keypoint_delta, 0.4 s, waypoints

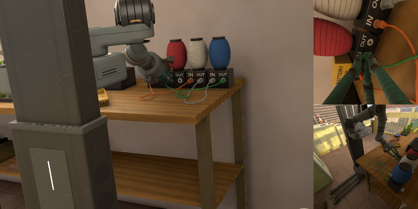R 21 297 1638, 39 50 77, 66 43 -62, 19. Base. Camera 1127, -2 24 97, 99 10 0

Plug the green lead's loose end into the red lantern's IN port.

R499500498489494509508506492 B500500500
